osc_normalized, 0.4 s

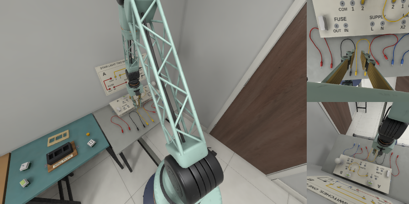R 673 -182 923, 2 -3 -100, -19 -98 2, 26. Base. Camera 42 156 1631, 55 -47 -69, -65 -76 0

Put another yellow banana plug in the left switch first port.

[-0.336, 0.040, -0.039, 0.109, 0.600, 0.044, 0.70, 0.000, 0.000, 0.000]
